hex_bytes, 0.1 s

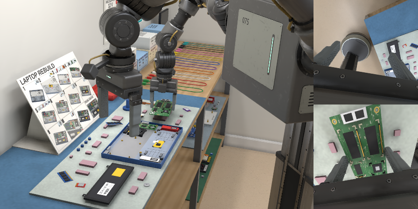R 56 707 1758, 0 100 0, 98 0 -20, 83. L -68 395 882, 0 100 0, -62 1 79, 110. Base. Camera 766, 2 37 93, 100 -4 0

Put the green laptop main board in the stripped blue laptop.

7327B27E580580260354E800800800800800800000800800800
